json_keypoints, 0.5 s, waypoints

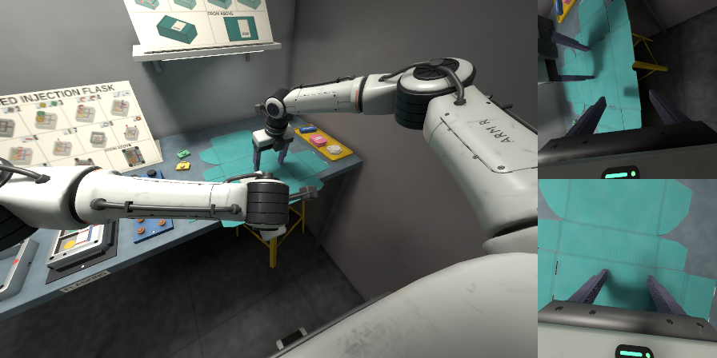R 637 -232 817, 23 2 -97, 11 -99 0, 92. L 441 -124 850, 58 -15 -80, -81 -8 -58, 100. Base. Head -22 44. Camera 145 -31 1253, 67 -27 -69, -38 -93 0
{"right": {"points": [608.9, -234.9, 934.1, 630.8, -176.2, 817.4, 642.9, -287.7, 817.5]}, "left": {"points": [370.8, -106.8, 946.3, 392.1, -129.6, 815.8, 489.5, -119.4, 885.1]}, "base": [0.0, 0.0, 0.000], "head": [-0.389, 0.766]}

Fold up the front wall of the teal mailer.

{"right": {"points": [606.2, -235.2, 919.1, 625.1, -177.3, 801.5, 637.4, -288.9, 802.1]}, "left": {"points": [394.1, -108.5, 920.5, 414.8, -131.7, 790.0, 512.6, -121.4, 858.8]}, "base": [0.0, 0.0, 0.001]}
